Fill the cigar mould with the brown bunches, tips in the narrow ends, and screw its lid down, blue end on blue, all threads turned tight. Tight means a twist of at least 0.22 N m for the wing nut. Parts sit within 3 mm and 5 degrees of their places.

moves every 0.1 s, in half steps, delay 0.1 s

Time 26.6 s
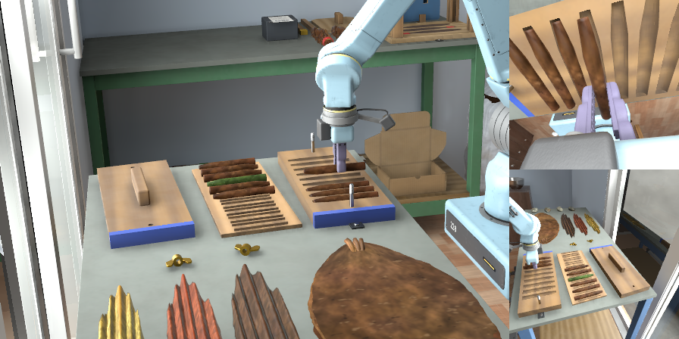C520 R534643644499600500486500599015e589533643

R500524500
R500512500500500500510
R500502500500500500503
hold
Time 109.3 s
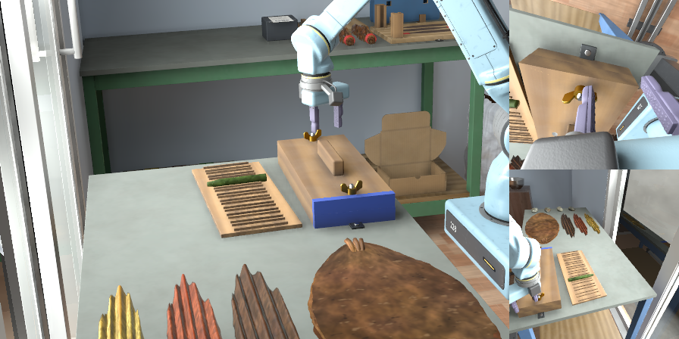C520 R529637696499600501582500557053e582536658

R495500456
R476500467
R463502491
R458504509500498500471
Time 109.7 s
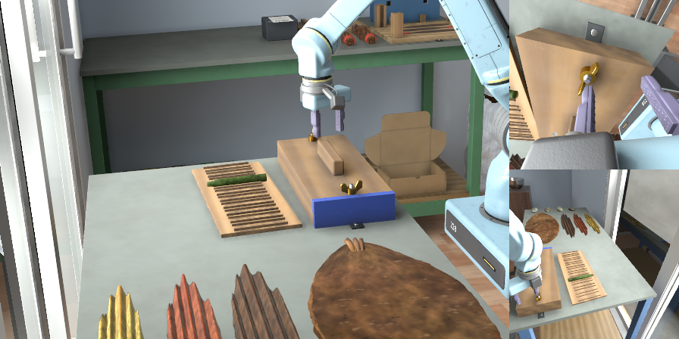C520 R526638690500600501582500557053e581537656

R473504513
R487502506
hold
hold
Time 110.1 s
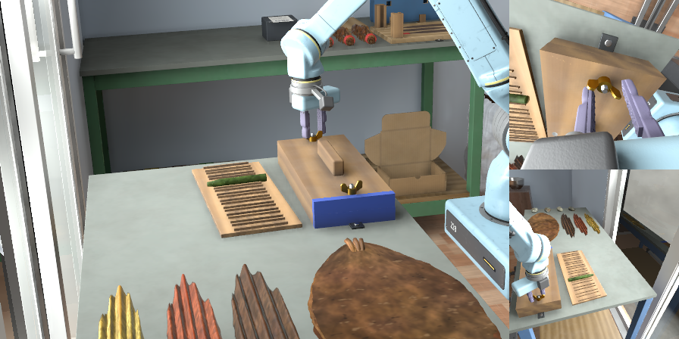C520 R522638692500600501582500558024e578539656

hold
R500500500500504500500
R501500502500516500500
R499500503500530500500
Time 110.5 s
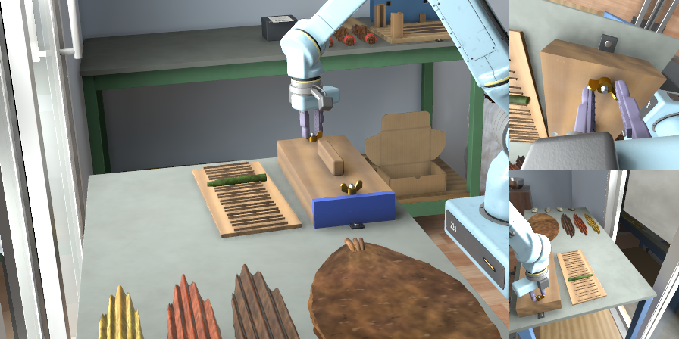C520 R522638692500600501585500553024e577539656

R498502505500556500500
R497502508500578500500
R498502510500588500500
R500502509500586500500
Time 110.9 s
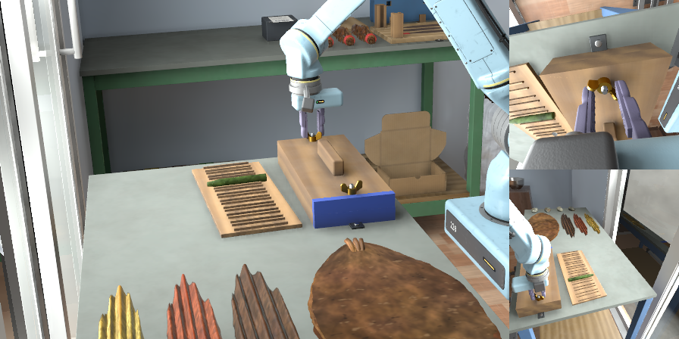C520 R521638693500600501600500504025e575540653

R502502508500566500500
R501502506500544500497
R502502504500524500500
R501502502
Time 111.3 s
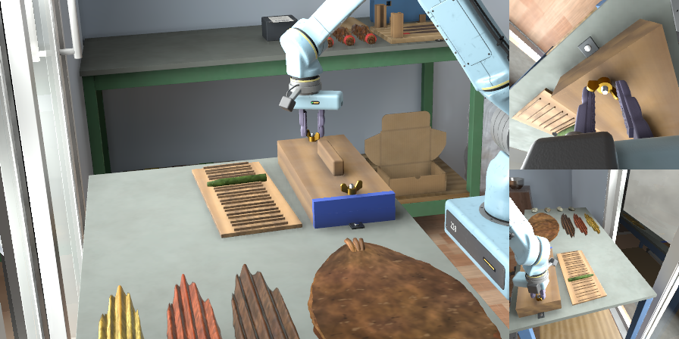C520 R522638694500600501596501471025e573541650

R501502502500506500500
hold
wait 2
R498500501500496500510
R497496499500490500505
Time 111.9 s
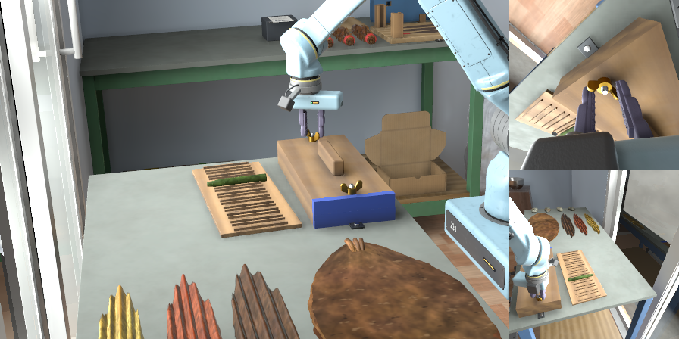C520 R521638694500600501596501472027e573541651

R498484501
R500468500500498500540
R507444497500500500540
R514426493500500500540
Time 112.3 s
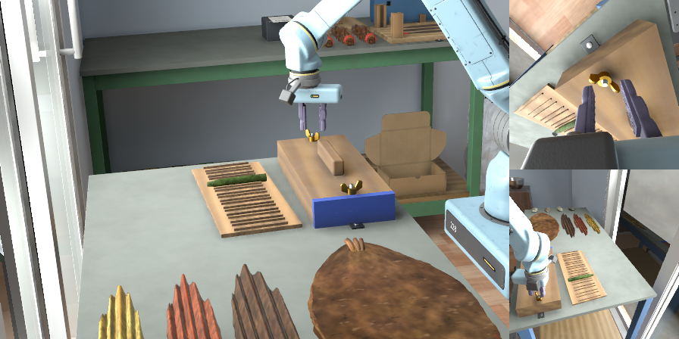C520 R522631694500600501597500475037e577539650

R524418491501500502535
R528422489
R524440491
R514464493
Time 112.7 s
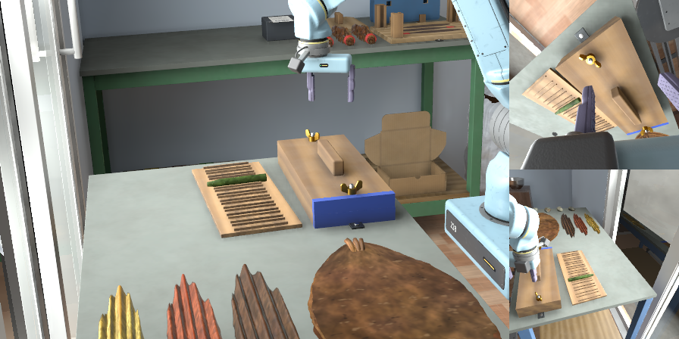C520 R527615692499600501597502475072e590532650

R507482497
hold
hold
hold
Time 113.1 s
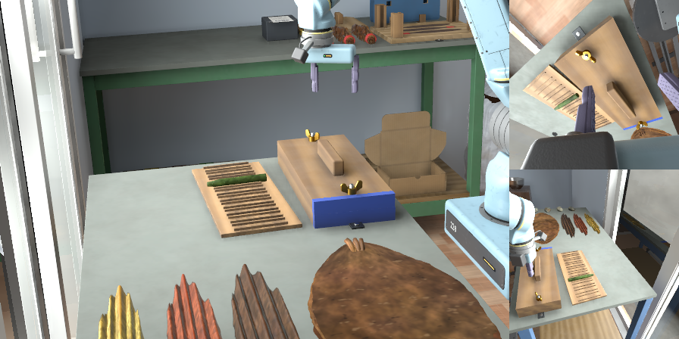C520 R528613691499600501597501475072e592532650

hold
hold
hold
hold
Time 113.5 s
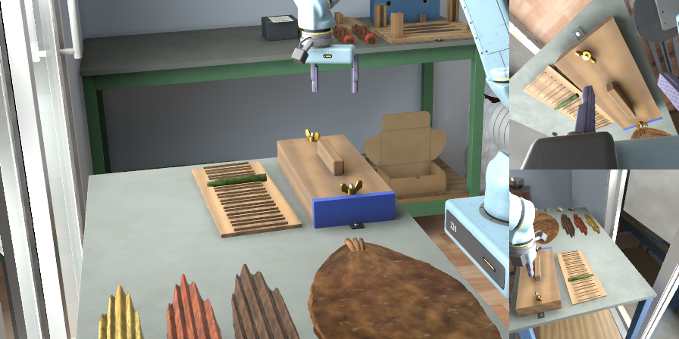C520 R528613691499600501597501475072e592532650

hold
hold
hold
hold
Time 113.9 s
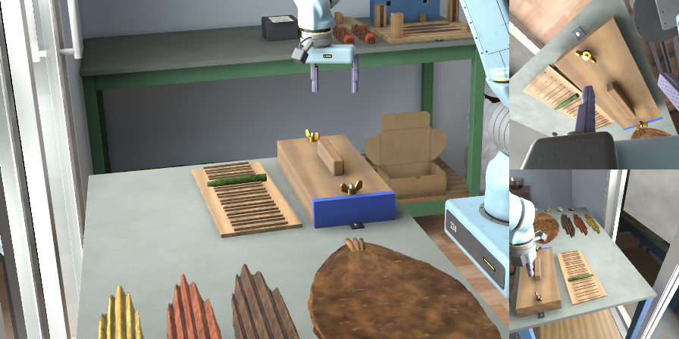C520 R528613691499600501597501475072e592532650

done
